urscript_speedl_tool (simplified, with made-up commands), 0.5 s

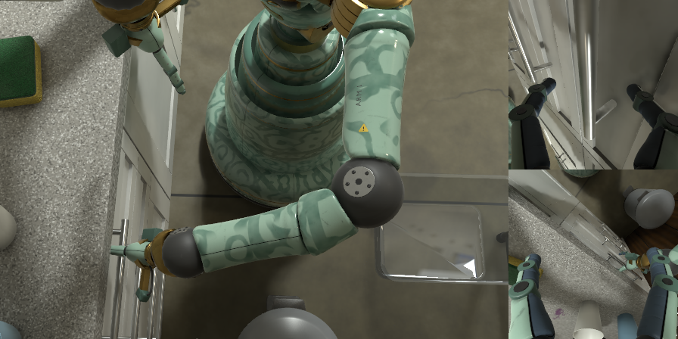R -125 615 318, 0 100 0, 69 0 -73, 83, tips 0 -50 96, 0 49 97. L -217 883 125, -71 70 8, -70 -71 8, 58, tips 0 33 95, 0 -36 99. Camera 1677, -1 96 29, 100 1 0

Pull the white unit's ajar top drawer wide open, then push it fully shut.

right: speedl(in_tool([0.000, 0.001, 0.000, 0.00, 0.00, 0.00]), a=5)
right: rq_move(0)
right: set_thumb([0.000, 0.000, 0.000])
right: set_index([0.000, 0.000, 0.000])
left: speedl(in_tool([-0.007, -0.070, -0.085, 0.00, 0.00, 0.00]), a=5)
left: rq_move(74)
left: set_thumb([0.000, -0.003, 0.001])
left: set_index([0.000, 0.005, -0.002])
